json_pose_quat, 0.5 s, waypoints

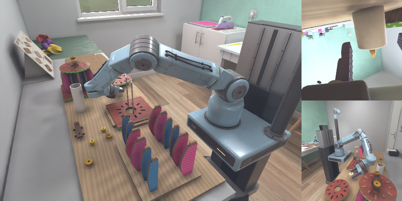R 425 -386 58, -76 -45 -47, 51 -86 0, 60. Base. Camera 677 475 540, -38 -76 -53, -89 45 0
{"arm": {"position": [0.425, -0.386, 0.058], "rotation": [0.138, 0.827, 0.225, -0.497], "gripper": 0.060}, "base": [0.000, 0.000, 0.000]}

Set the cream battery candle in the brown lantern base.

{"arm": {"position": [0.424, -0.397, 0.046], "rotation": [0.138, 0.827, 0.225, -0.496], "gripper": 0.036}}
